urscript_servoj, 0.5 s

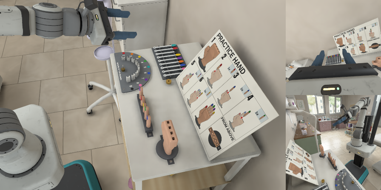R joints -10 -22 134 -100 8 -52, 509 47 419, 94 2 -34, -12 -91 -39, 60. Torso joints 439. Camera 286 -492 817, 28 56 -78, 90 -44 1
servoj([-0.1721, -0.3861, 2.3306, -1.7443, 0.1405, -0.9138])
rq_move(116)
set_torso([0.439])

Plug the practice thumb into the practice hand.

servoj([-0.0682, -0.2213, 2.3349, -1.1804, -0.1060, -1.0592])
rq_move(181)
